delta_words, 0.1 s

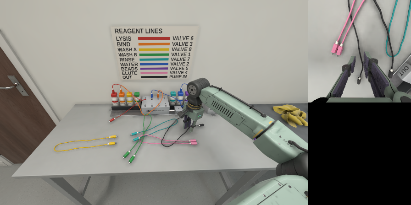R 190 471 429, 3 100 3, -47 -1 88, 22. Base. Head 6 36. Camera 1364, 0 58 81, 100 0 0

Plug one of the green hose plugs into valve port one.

R up 31 away 8 tipaway 0 open 23 E500501
